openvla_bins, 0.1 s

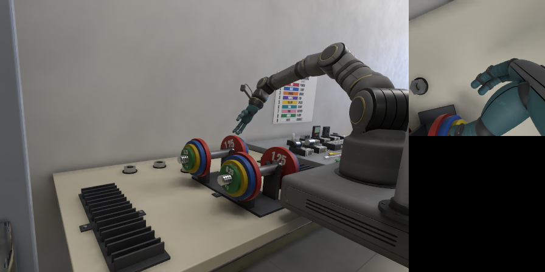R 135 -43 979, -60 52 -61, -5 73 68, 55, tips 13 5 104, 20 73 106, 5 73 105. Base. Camera 301, 4 -98 -18

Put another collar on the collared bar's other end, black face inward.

125 124 131 147 116 119 173 128 128 128 128 128 128 128 128 128 128 128 128
